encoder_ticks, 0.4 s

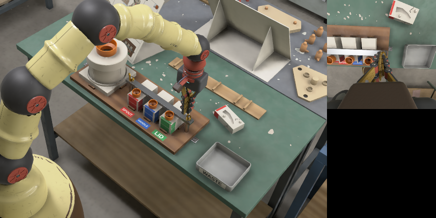R joints 4 23 25 83 0 49 -17, 658 -40 124, 1 0 -100, 23 -97 0, 0. Torso joints 255. Camera -153 -745 1316, 46 47 -75, 76 -65 6
2091,2309,2334,2988,2049,2601,1855,0,255

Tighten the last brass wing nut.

2097,2314,2333,2982,2051,2603,1738,32,255
